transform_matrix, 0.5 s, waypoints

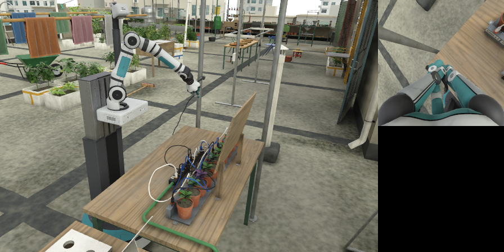R 468 439 353, 18 61 -77, -19 -75 -64, 13, tips 0 9 142, 6 16 146, -11 12 143, -16 -7 146, 0 -5 148. Base. Camera 1231 -1438 983, -37 84 -40, 91 42 3
matrix: 0.965 -0.185 0.184 0.468 -0.260 -0.749 0.610 0.439 0.025 -0.637 -0.771 0.353; gripper: 0.013; thumb: 0.000 0.009 0.142; index: 0.006 0.016 0.146; middle: -0.011 0.012 0.143; ring: -0.016 -0.007 0.146; little: 0.000 -0.005 0.148
base: 0.000 0.000 0.000

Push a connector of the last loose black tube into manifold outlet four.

matrix: 0.970 0.018 0.244 0.469 -0.122 -0.829 0.545 0.431 0.212 -0.559 -0.802 0.461; gripper: 0.030; thumb: 0.000 0.023 0.132; index: -0.031 0.010 0.123; middle: -0.013 -0.018 0.123; ring: 0.017 -0.023 0.123; little: 0.030 0.011 0.123
